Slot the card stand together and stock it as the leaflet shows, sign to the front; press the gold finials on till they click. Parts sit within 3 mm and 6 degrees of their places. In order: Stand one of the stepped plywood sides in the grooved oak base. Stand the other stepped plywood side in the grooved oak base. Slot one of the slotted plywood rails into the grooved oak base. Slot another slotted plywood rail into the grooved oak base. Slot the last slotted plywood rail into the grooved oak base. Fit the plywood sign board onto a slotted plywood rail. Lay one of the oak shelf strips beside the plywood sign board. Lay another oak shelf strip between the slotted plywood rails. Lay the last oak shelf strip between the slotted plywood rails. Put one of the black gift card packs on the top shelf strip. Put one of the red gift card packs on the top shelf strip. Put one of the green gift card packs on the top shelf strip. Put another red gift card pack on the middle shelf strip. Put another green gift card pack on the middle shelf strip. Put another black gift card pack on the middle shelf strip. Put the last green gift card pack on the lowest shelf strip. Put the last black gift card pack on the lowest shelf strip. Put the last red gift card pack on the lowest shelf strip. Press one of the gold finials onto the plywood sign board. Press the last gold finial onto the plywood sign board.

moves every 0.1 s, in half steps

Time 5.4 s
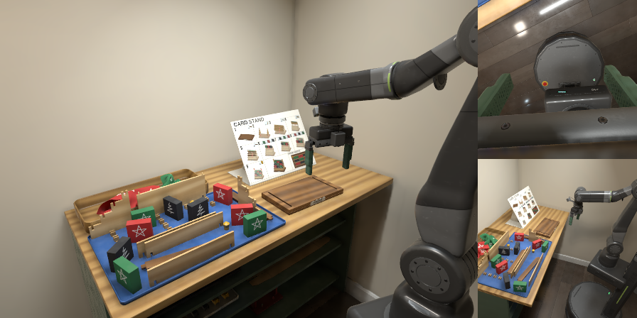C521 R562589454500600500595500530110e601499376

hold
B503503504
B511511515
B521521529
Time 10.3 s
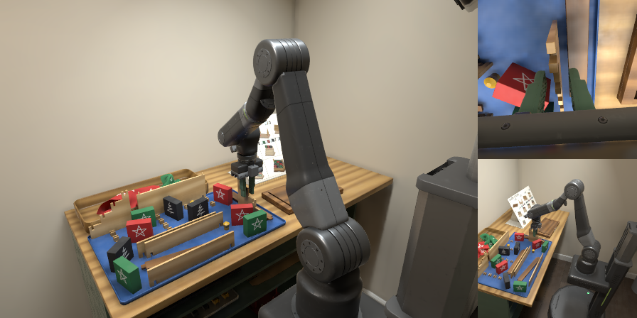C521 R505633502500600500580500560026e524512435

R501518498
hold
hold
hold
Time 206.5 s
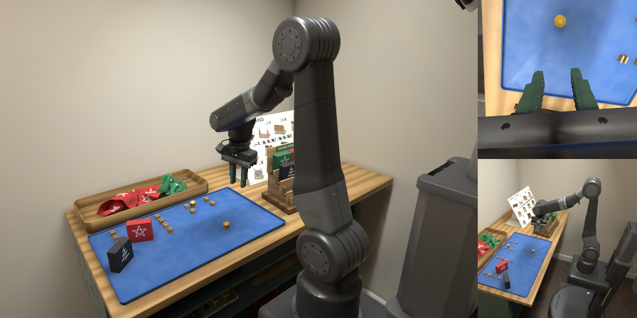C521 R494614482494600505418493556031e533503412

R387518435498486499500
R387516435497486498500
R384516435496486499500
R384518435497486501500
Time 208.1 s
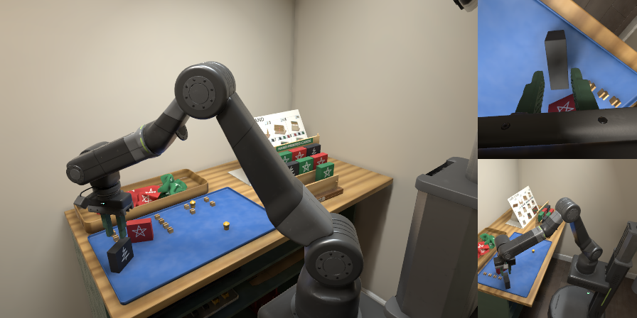C521 R411627434500600500403500524031e485522403

hold
hold
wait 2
R504498501
R505498503
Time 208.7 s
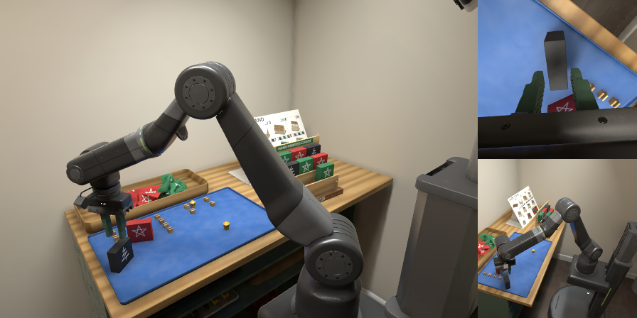C521 R411627434500600500403500524031e485522403

R505498503
hold
hold
R503512499500500500513
R503528499
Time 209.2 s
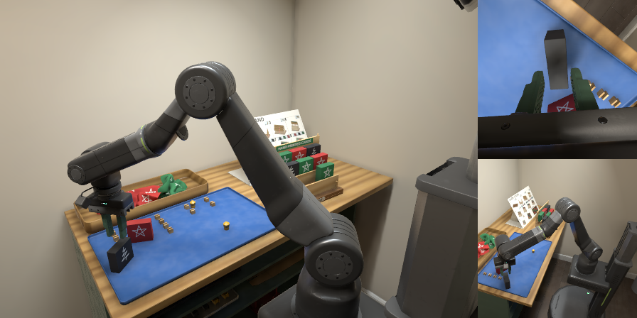C521 R411628435500600500403500524031e484522404

R503538499
R503538499
R504532498
R503526499
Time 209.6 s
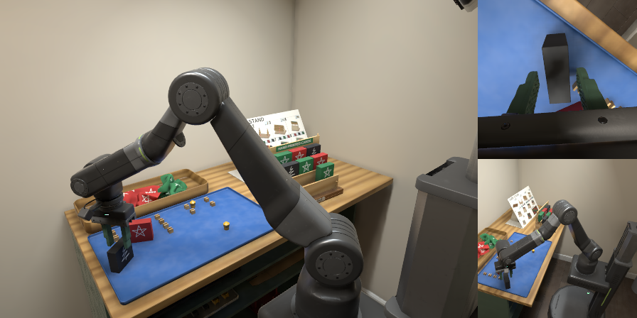C521 R411637435500600500403500524044e481525404

R503512499
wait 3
R503498499500500500460
R503498499500500500460
R502498501500500500460
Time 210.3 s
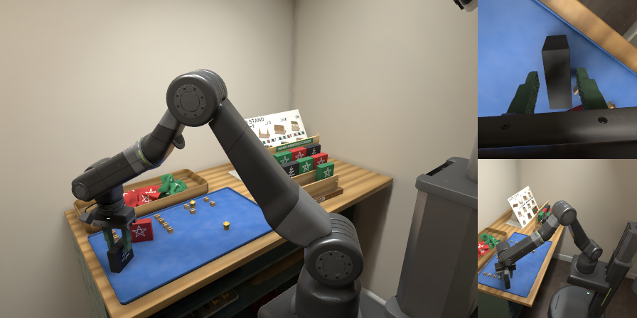C521 R411638435500600500403500524044e480525404

hold
R503498499500500500464
hold
R503496499
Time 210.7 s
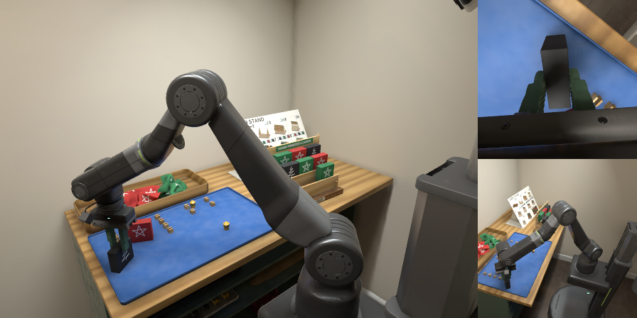C521 R411638435500600500403500524026e480525404

R504480501
R513462506501502503500
R549458523501508503500
R591464541501512503500
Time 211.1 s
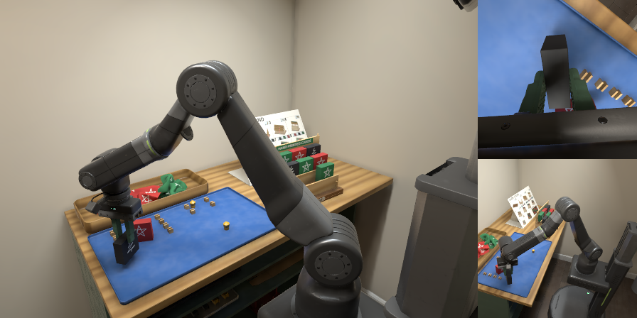C521 R418632438499600500404499527026e485521405

R614468552501514503500
R619468555502514501500
R621470556502516501500
R623472557502516501500
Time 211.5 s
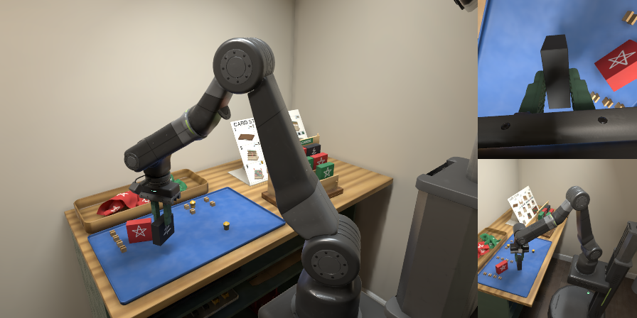C521 R444626450497600501408497538026e503511408

R623470557502516501500
R623470557502516501500
R623472557503516502500
R623472557503516502500
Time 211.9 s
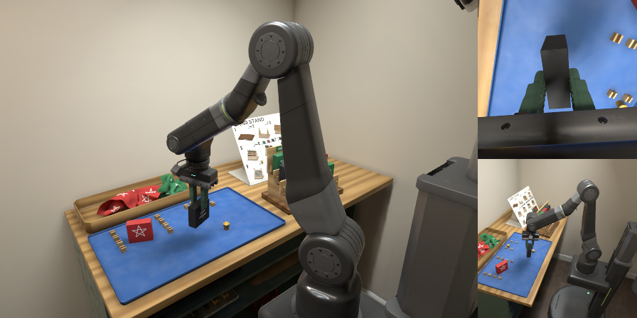C521 R470620463495600503413494549026e521504408

R621472556502516501500
R623474557502516501500
R622474559502514501500
R622472559503516502500
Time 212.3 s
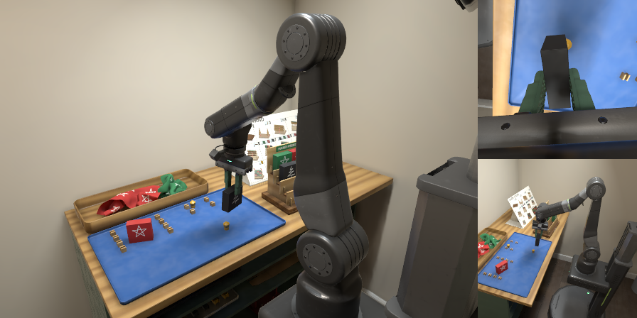C521 R496614475493600504419492558026e534501407

R622474559504516501500
R622476559503516499500
R621476561502516501500
R620478565502516501500
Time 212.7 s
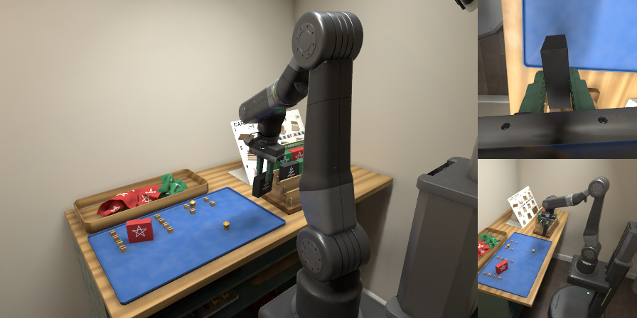C521 R522609488491599507427489568026e542501407

R620480565503516499500
R621484568504516501500
R619488570504516501500
R617492573503516499500
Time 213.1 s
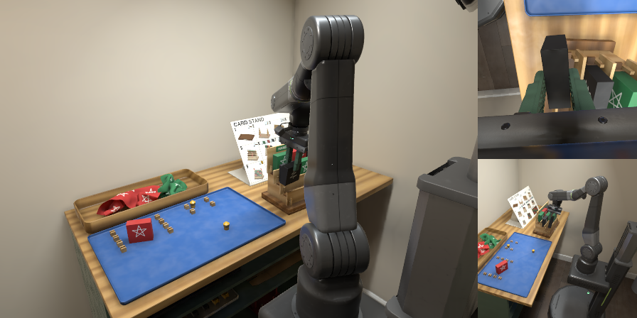C521 R548606502491599510436487576026e546502414

R614500578503516499500
R607512581503516499500
R587528582503514499500
R562542577503510499500
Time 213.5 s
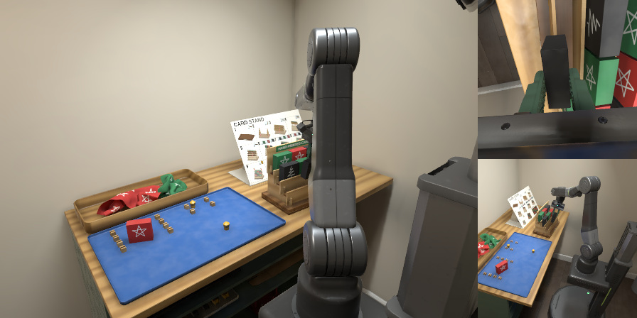C521 R568610519491599512445485582026e551507431

R531542559503506499500
R507534536502504501500
R497518515
hold
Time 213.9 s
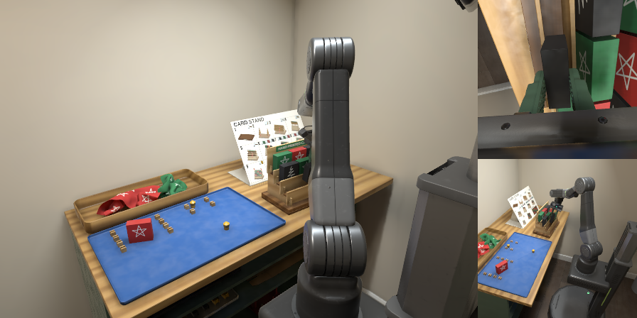C521 R571616526491599513447485583026e553512441

hold
R498498499
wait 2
R497498498
R495498497
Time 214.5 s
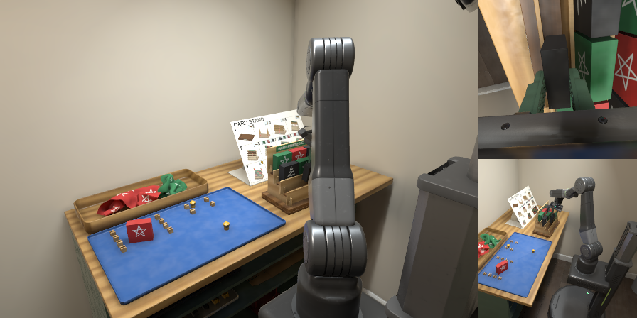C521 R570616526491599513447484583026e553512441

hold
hold
hold
R499504497
R499512497
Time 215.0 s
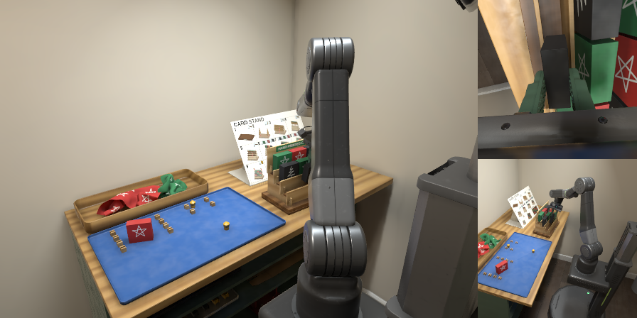C521 R570617526491599513447484583026e553512441

R499520497
R499524497
R499524497
R499520497
